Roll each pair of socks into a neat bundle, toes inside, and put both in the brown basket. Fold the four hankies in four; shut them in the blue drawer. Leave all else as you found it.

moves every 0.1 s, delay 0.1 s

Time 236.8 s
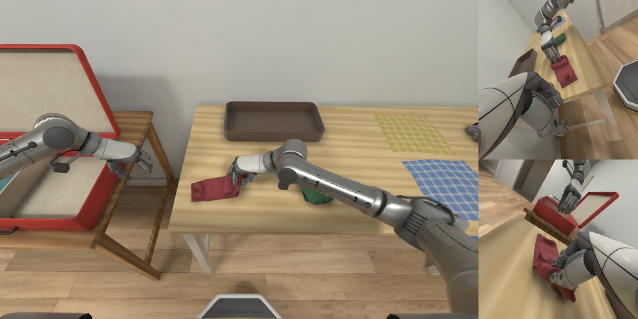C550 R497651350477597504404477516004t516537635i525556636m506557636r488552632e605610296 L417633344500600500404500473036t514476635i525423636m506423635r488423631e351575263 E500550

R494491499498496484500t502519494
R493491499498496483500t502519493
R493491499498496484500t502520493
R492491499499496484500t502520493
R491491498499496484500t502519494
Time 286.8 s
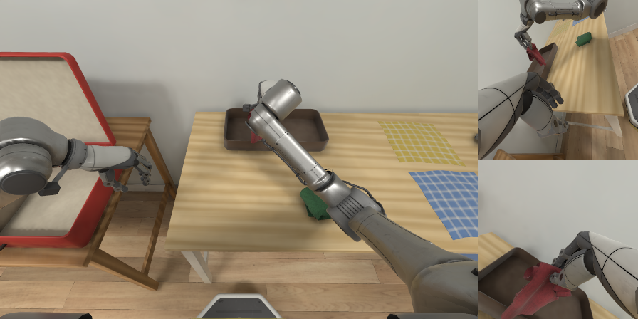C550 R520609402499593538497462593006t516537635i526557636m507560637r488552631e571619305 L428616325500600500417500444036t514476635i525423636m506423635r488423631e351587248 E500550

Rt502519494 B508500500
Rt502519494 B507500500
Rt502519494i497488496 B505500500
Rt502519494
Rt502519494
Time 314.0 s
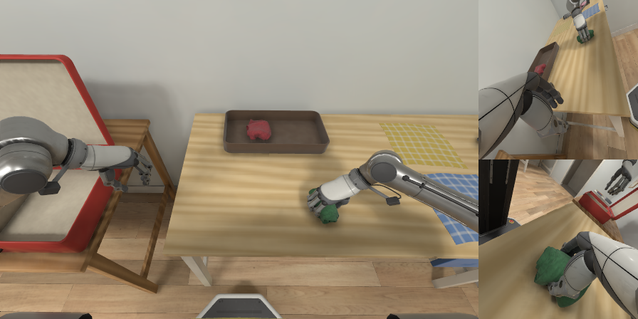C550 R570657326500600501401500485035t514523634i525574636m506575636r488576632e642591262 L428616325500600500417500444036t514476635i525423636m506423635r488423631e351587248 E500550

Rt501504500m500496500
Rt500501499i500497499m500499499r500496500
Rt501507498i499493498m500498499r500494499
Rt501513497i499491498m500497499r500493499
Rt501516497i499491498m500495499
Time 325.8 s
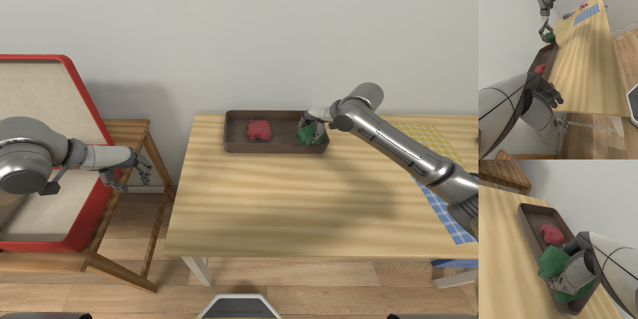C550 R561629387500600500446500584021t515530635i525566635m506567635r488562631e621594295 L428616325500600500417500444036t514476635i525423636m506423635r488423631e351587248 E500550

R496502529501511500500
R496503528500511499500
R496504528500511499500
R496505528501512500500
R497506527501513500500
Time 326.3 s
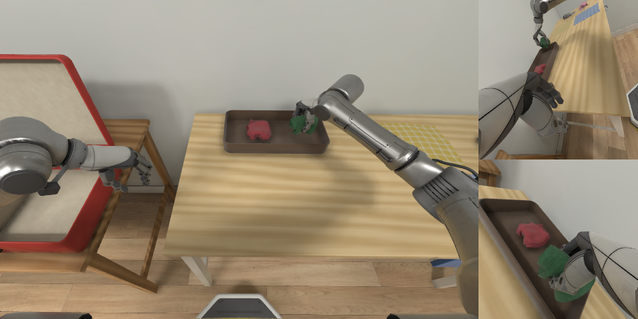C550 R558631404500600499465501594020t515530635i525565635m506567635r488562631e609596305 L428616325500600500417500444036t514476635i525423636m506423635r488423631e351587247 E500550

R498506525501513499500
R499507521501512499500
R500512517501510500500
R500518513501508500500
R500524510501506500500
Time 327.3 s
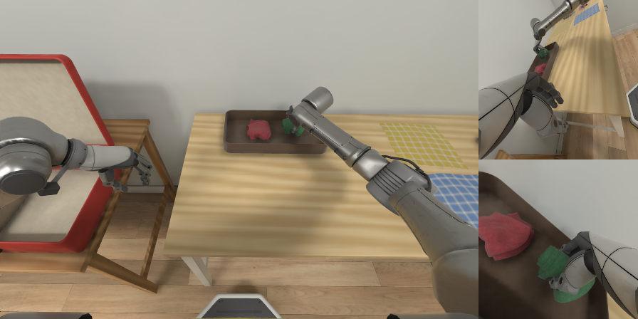C550 R557652420500600500492500600020t515530635i525565635m506567635r488562631e591602312 L428616325500600500417500444036t514476635i525423636m506423635r488423631e351587247 E500550

R501508499
R501502499
hold
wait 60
R501501498
R501503497499500500500
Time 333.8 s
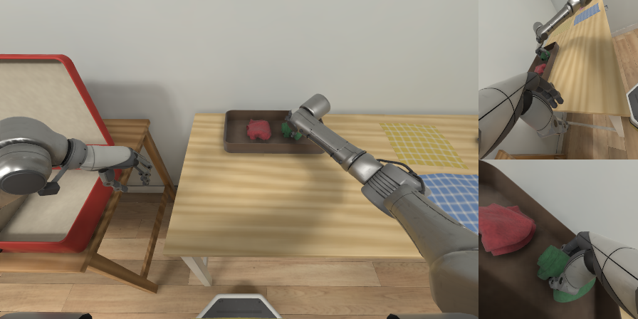C550 R557655420500600500493500600020t515530635i525565635m506567635r488562631e590603311 L428616325500600500417500444036t514476635i525423636m506423635r488423631e351587247 E500550

hold
hold
R501500499
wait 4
Rt500501500i500500501m500502500r500501500
Rt498491501i500512502m500512501r500514502
Rt497479500i500526501m500519501r501524502
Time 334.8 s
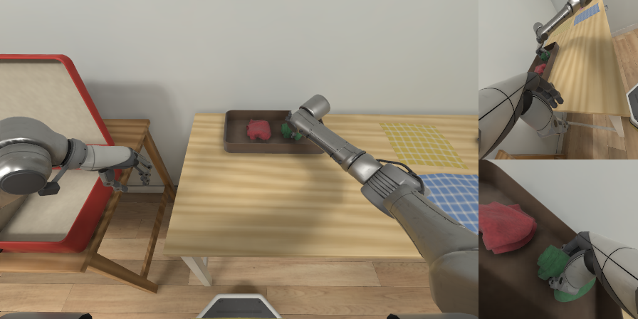C550 R557656420500600499493501600025t515528635i525567636m507571636r488565632e590603311 L428616325500600500417500444036t514476635i525423636m506423635r488423631e351587247 E500550

Rt496476499i500528500m500522500r501527500
Ri500527498m500519499
Ri499519497m500512499r500513498
Ri499513497r500508499
hold
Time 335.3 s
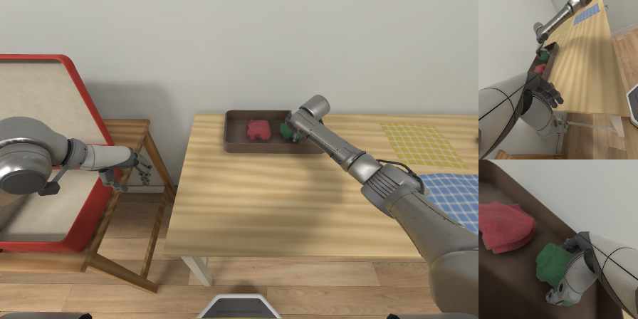C550 R557656420500600499493501600080t511504634i524604634m507597635r489596632e590603311 L428616325500600500417500444036t514476635i525423636m506423635r488423631e351587247 E500550

Ri500496501
Ri501492502
hold
hold
hold
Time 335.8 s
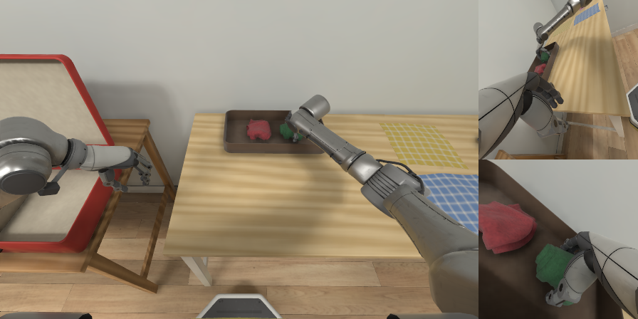C550 R557656420500600499493501600078t511504634i525598635m507597635r489598632e590603311 L428616325500600500417500444036t514476635i525423636m506423635r488423631e351587247 E500550

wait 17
R501495499
R501490499
R500485499e504492503
R500481499501499501500
R501479499
R501479499
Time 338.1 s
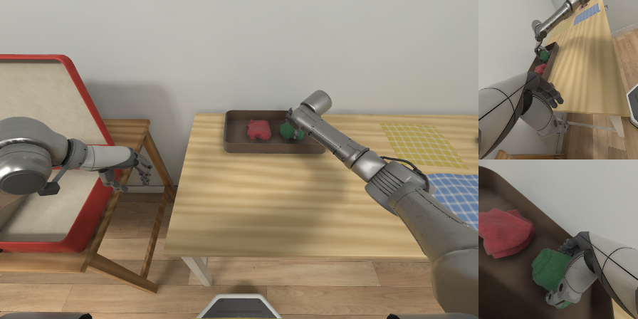C550 R557650420500600500492500600078t511504634i525598635m507597635r489598632e593601312 L428616325500600500417500444036t514476635i525423636m506423635r488423631e351587247 E500550

R501480500
R501480500
R501479499500499500500
R501480497
R504482494500498500500
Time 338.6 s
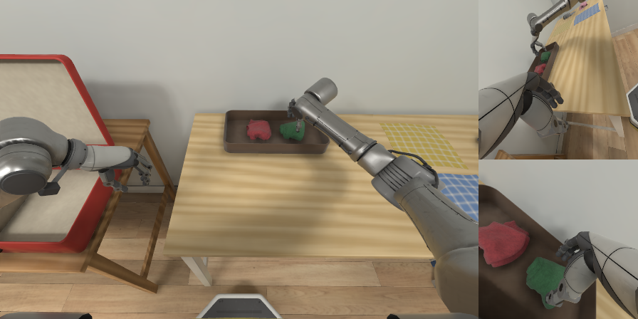C550 R558639420500600500491500600078t511504634i525598635m507597635r489598632e596597313 L428616325500600500417500444036t514476635i525423636m506423635r488423631e351587247 E500550

R507483492500497500500
R509485490
R510487488500498500500
R512488487500498500500
R512488487499498500500
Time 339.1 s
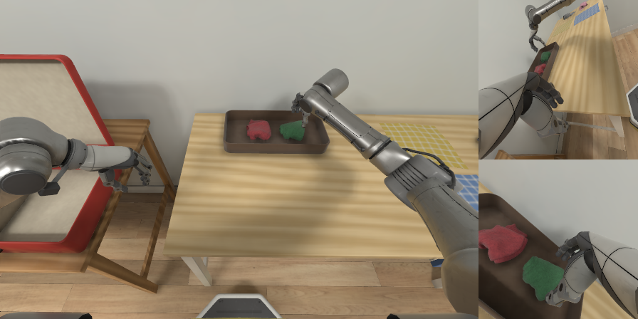C550 R561631415500600501487499599078t511504634i525598635m507597635r489598632e603595310 L428616325500600500417500444036t514476635i525423636m506423635r488423631e351587247 E500550

R512489487499497501500
R513490487500497500500
R513491486500497500500
R513490487500497500500
R513491487499497500500
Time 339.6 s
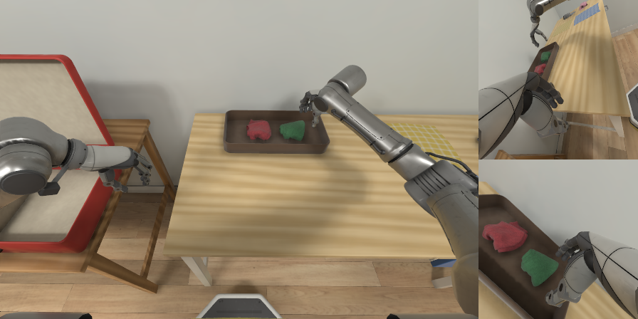C550 R568626408500600501482499598078t511504634i525598635m507597635r489598632e612594305 L428616325500600500417500444036t514476635i525423636m506423635r488423631e351587247 E500550

R514492487499496500500
R515492488500496501500
R514492488500496501500
R515493488500496500500
R515493488500497500500
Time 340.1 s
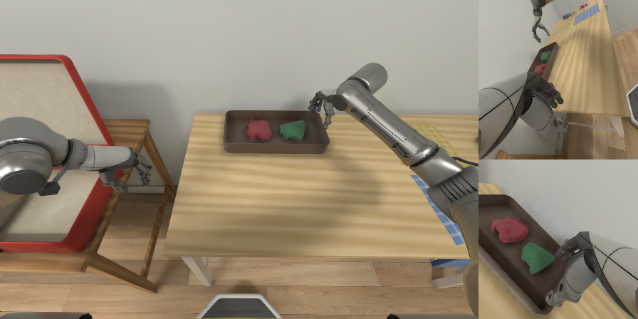C550 R575622402500600500475499597078t511504634i525598635m507597635r489598632e620591299 L428616325500600500417500444036t514476635i525423636m506423635r488423631e351587247 E500550

R515494488499497500500e514491491
R516495488499496500500
R516495488500496500500
R516496488500497500500
R513497490500497500500
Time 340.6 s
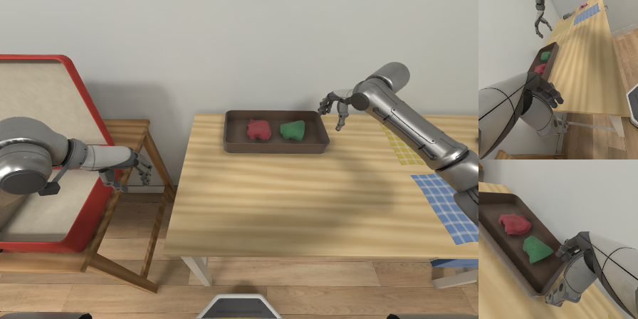C550 R584619396500600500468500595078t511504634i525598635m507597635r489598632e628588292 L428616325500600500417500444036t514476635i525423636m506423635r488423631e351587247 E500550

R509498493
hold
hold
R500499499
hold
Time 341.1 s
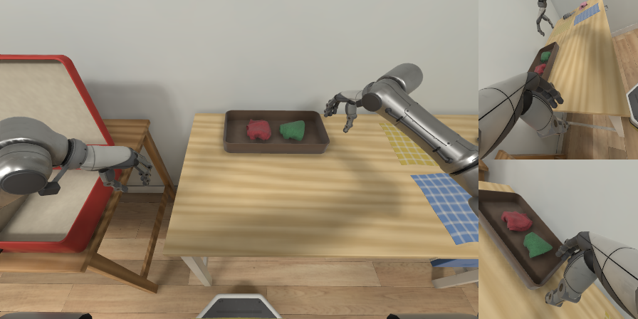C550 R587619394500600500466500594078t511504634i525598635m507597635r489598632e629587291 L428616325500600500417500444036t514476635i525423636m506423635r488423631e351587247 E500550

R499499499t500498500i500502500m500503500r500503500
R495499501t499495500i500506500m500506500r500506500
R488499504500501500500t499491500i500509500m500509500r500509500
R480500507500502500500t498490500i500509500m500510500r500510500
R475500509500503500500t499491499i500508500m500509500r500509500
R473501510500503500500i500505499
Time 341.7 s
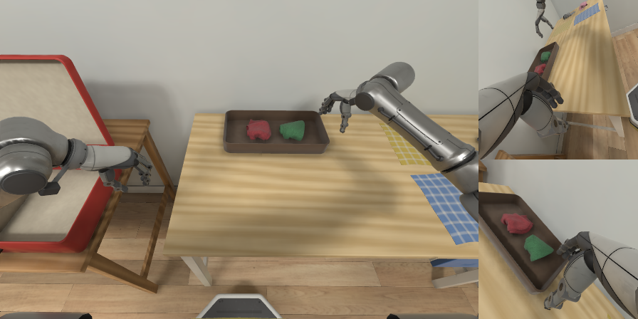C550 R582619396500600500468500595096t509495634i525607636m507607636r489607632e626588294 L428616325500600500417500444036t514476635i525423636m506423635r488423631e351587248 E500550

R472501510500504500500
R473502510500504500500
R473502510501503500500
R473503510501503500500
R473503510500503500500
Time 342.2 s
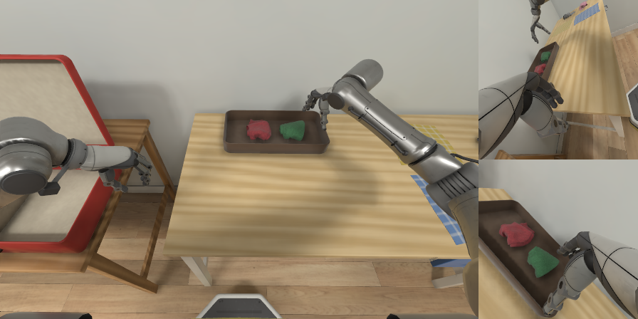C550 R565620403500600500475500597104t509490633i525608636m507612636r489613632e614592304 L428616325500600500417500444036t514476635i525423636m506423635r488423631e351587247 E500550

R473503510500503500500
R473504510501504500500
R474505510501504500500
R474506510500504500500
R474506510500503500500
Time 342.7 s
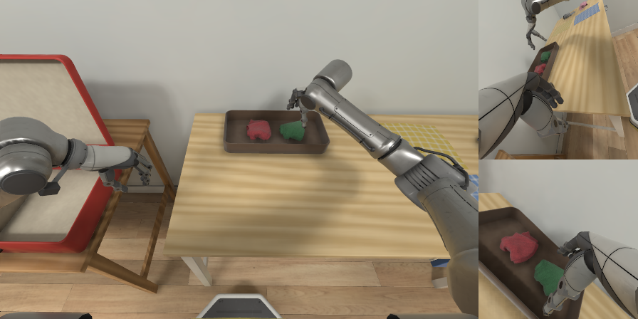C550 R551623409500600500481500598104t509490633i525608636m507612636r489613632e601594312 L428616325500600500417500444036t514476635i525423636m506423635r488423631e351587247 E500550

R474506510501503500500
R474506510501504500500
R474507510500504500500
R474507510500503500500
R475509510501503500500
